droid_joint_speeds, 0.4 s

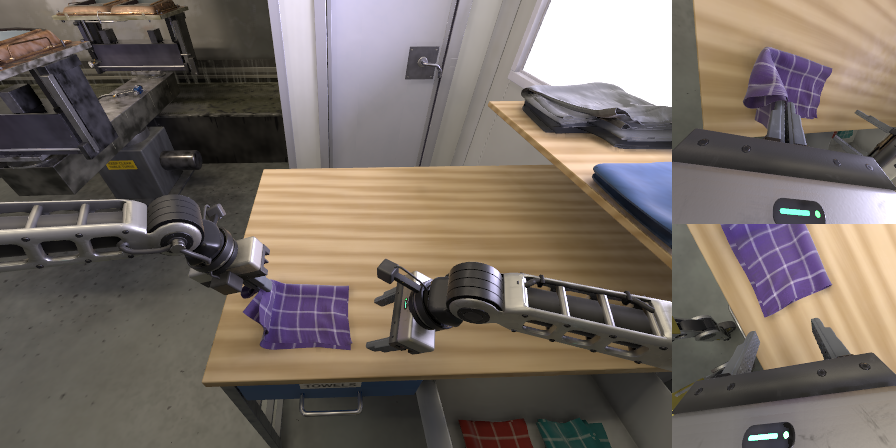R joints 48 49 -79 119 50 -53 -6, 376 -78 879, 25 46 -85, 96 -26 15, 73. L joints 81 51 -104 113 -106 51 66, 427 134 923, 20 -34 -92, -2 -94 34, 2. Torso joints 482. Base. Head 0 43. Camera 123 0 1360, 73 0 -68, 0 -100 0

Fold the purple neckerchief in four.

[-0.52, 0.54, 0.08, 0.50, -0.97, 0.35, 0.43, 0.38, 0.07, -0.37, -0.03, -0.03, -0.23, 0.38, 0.40, 1.00, 0.000, 0.000, 0.000, 0.000, 0.00, 0.00]
